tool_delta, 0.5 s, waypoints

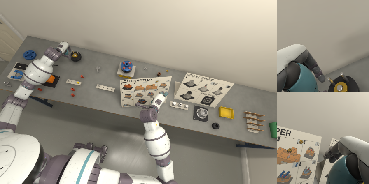R 253 923 291, 23 94 26, 63 -35 69, 119, tips 21 -14 152, 30 130 154, 6 130 155. L -512 1025 744, -4 97 23, 2 23 -97, 12, tips 21 -36 153, 23 -81 155, 9 -55 93. Base. Camera 1169, 10 93 35, 99 -11 0

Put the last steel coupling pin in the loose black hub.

R500500500t500500500i500500500m500500500 L640643456511511531501t500500500i500499500m500500500 B500500500
